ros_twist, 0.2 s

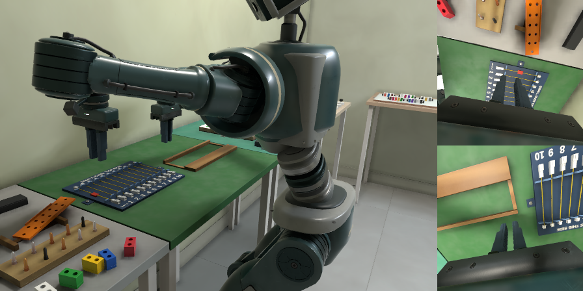R 458 -86 86, 0 1 -100, 0 100 1, 12. L 399 268 139, 0 0 -100, 100 0 0, 19. Base. Camera -275 868 446, 46 -83 -30, -87 -49 4

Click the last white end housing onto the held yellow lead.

right_twist: {linear: {x: -0.077, y: -0.237, z: 0.075}, angular: {x: 0.00, y: 0.00, z: 0.00}}
right_gripper: {position: 0.012}
left_twist: {linear: {x: 0.000, y: 0.000, z: 0.000}, angular: {x: 0.00, y: 0.00, z: 0.00}}
left_gripper: {position: 0.019}
cmd_vel: {linear: {x: 0.000, y: 0.000}, angular: {z: 0.00}}
